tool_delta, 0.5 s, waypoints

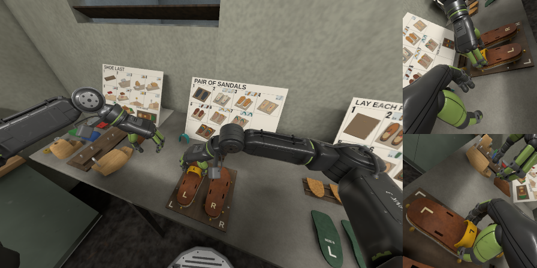R -26 446 282, -2 100 1, -95 -2 32, 48, tips 14 14 124, 23 77 125, 6 77 124, -10 43 56, -22 41 52. L -187 367 322, 0 100 0, -99 0 -13, 45, tips 15 -17 125, 24 -76 125, 6 -77 125, -10 -40 66, -21 -39 60. Base. Head 4 42. Camera 1398, 0 67 74, 100 0 0

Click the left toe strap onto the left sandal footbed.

R500499500501501500485t501517497i500493499m500493498r500499500l500500499 L498501501500500500500t500500500i500500500m500500500r500500500l500499500 B500500500
